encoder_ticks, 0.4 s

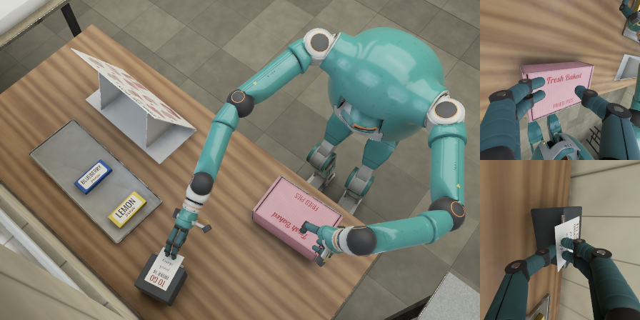R joints 100 42 -67 41 -116 23 -159, 886 -211 79, 87 17 -47, 46 10 88, 5, tips 0 -12 145, 12 10 147, -12 10 147. L joints 109 55 -52 68 -72 90 -49, 623 112 189, 0 -49 -87, 0 -87 49, 45, tips 0 32 145, 12 -31 146, -12 -31 147. Torso joints 377. Base. Camera 1057 200 1479, -35 -28 -89, -61 79 -1
3188,2528,1285,2511,724,2315,242,5,0,-12,145,12,10,147,-12,10,147,3286,2669,1452,2821,1224,3077,1494,45,0,32,145,12,-31,146,-12,-31,147,377,0,0,2048

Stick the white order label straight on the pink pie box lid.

3195,2535,1285,2521,723,2325,247,0,0,-7,144,12,4,145,-12,5,145,3286,2669,1452,2821,1224,3077,1494,46,0,32,145,12,-31,146,-12,-31,147,377,0,0,2048
